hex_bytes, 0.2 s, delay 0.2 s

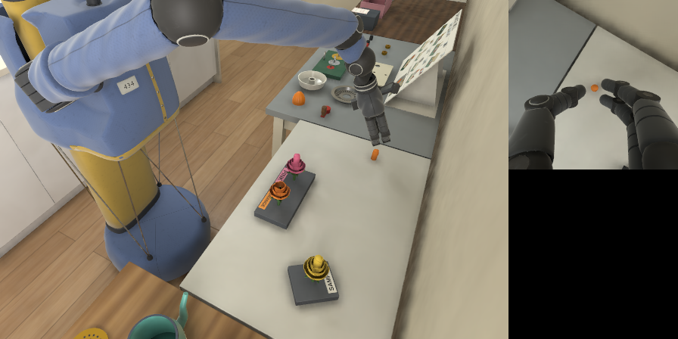R 387 647 810, 42 91 0, -1 0 -100, 25, tips 0 -24 177, 15 23 178, -15 23 178. Base. Camera 749, 0 70 71, 100 0 0

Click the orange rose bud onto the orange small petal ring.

7F280986E8016D6801D6B800800800800800800800800800800800800
